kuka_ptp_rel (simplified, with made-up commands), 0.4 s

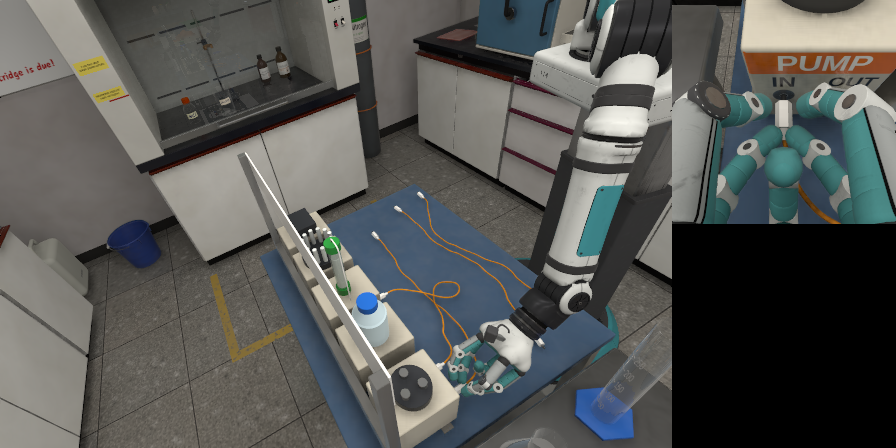R joints -49 79 80 49 -38 124, 608 458 59, 78 20 -59, -32 -69 -65, 23, tips 0 -28 146, 27 -9 147, 5 8 147, 12 -17 93, -9 -3 147. Torso joints 928. Base. Camera 799 718 775, -4 -75 -66, -96 20 -18

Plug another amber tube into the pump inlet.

PTP_REL {A1 0.45, A2 0.28, A3 -1.33, A4 0.48, A5 0.83, A6 -1.13}
GRIP(8.3)
